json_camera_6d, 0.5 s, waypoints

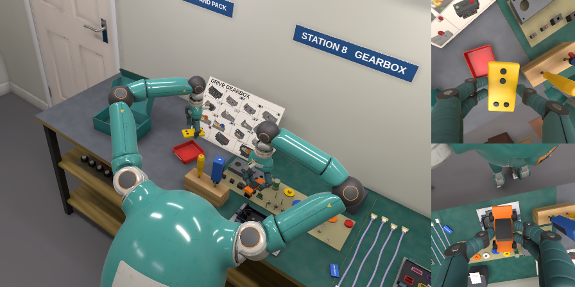R 140 142 1366, -9 76 65, -72 -50 48, 25, tips 0 -20 145, 12 22 146, -12 22 146. L -94 -53 1696, -8 76 64, 30 63 -71, 45, tips 0 30 145, 12 -32 146, -12 -32 146. Base. Camera 1273, 9 -76 -64
{"right": {"position": [0.140, 0.142, 1.366], "rotation": [-0.686, 0.421, -0.593, -0.721, -0.499, 0.480], "gripper": 0.025, "thumb": [0.000, -0.020, 0.145], "index": [0.012, 0.022, 0.146], "middle": [-0.012, 0.022, 0.146]}, "left": {"position": [-0.094, -0.053, 1.696], "rotation": [0.950, -0.132, 0.283, 0.301, 0.632, -0.714], "gripper": 0.045, "thumb": [0.000, 0.030, 0.145], "index": [0.012, -0.032, 0.146], "middle": [-0.012, -0.032, 0.146]}, "base": [0.000, 0.000, 0.000]}

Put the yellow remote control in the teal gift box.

{"right": {"position": [0.140, 0.142, 1.365], "rotation": [-0.686, 0.422, -0.593, -0.721, -0.499, 0.480], "gripper": 0.010, "thumb": [0.000, -0.008, 0.141], "index": [0.012, 0.012, 0.143], "middle": [-0.012, 0.012, 0.144]}, "left": {"position": [-0.094, -0.052, 1.696], "rotation": [0.950, -0.132, 0.283, 0.301, 0.633, -0.714], "gripper": 0.030, "thumb": [0.000, 0.017, 0.142], "index": [0.012, -0.021, 0.144], "middle": [-0.012, -0.022, 0.144]}, "base": [-0.035, 0.068, 0.049]}
